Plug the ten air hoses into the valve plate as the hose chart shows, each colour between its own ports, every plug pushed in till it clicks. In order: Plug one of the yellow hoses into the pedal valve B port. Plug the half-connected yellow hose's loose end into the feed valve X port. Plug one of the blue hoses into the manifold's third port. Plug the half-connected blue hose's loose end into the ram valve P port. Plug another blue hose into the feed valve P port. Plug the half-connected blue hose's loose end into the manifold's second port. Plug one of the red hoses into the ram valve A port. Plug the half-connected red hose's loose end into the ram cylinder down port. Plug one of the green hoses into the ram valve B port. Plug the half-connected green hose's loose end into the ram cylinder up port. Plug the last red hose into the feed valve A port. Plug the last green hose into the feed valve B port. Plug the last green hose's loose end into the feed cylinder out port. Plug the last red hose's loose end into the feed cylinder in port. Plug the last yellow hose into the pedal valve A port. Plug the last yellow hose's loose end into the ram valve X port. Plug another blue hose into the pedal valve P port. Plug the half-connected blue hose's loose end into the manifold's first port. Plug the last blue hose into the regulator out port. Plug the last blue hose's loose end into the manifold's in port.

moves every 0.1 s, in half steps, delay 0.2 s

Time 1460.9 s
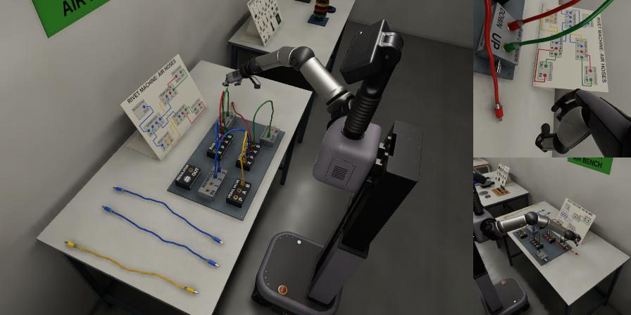C549 R504752585490588547402499481016t514519591i514559592m506536562r492534555e569670522

R516538493
R507516495498506499500
R504504498
hold
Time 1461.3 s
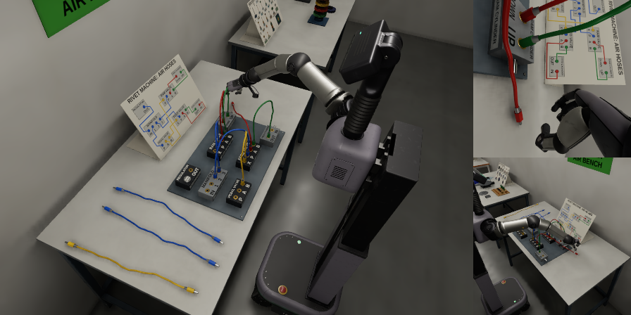C549 R507760584494589546401499489016t514519591i514559592m506536562r492534555e569674524

hold
hold
R501518498
R501538498502498501500
R501556498
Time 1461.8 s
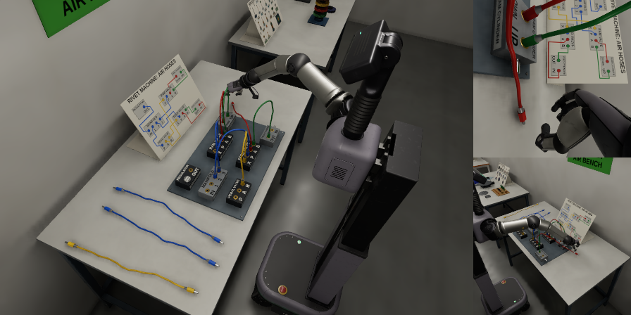C549 R507761584495589545401500489016t514519591i514559592m506536562r492534555e569675524

R501558498503498499500
R501552498
R501544498
R501534498
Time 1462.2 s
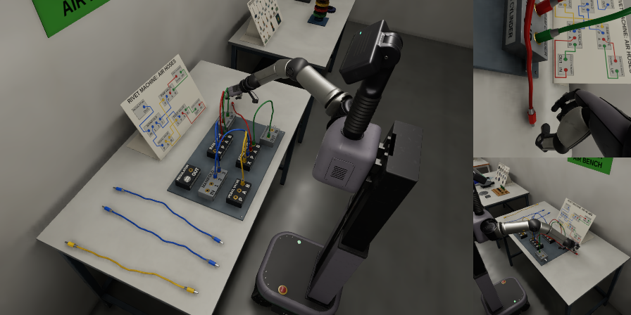C549 R507770584494589546401500488016t514519591i514559592m506536562r492534555e569683525

R501526498
hold
R501506498
hold
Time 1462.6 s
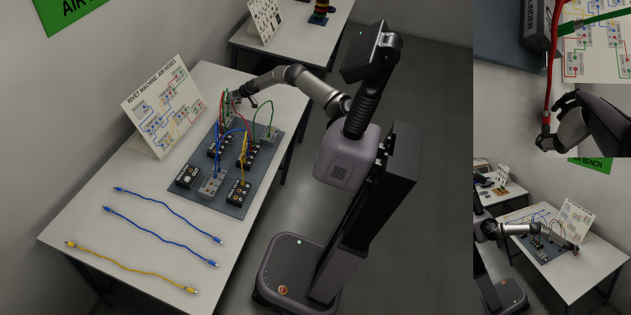C549 R507776584495589546401500488016t514519591i514559592m506536562r492534555e569688525

hold
hold
Rt500505500i500495500
hold
R500496496i501494500
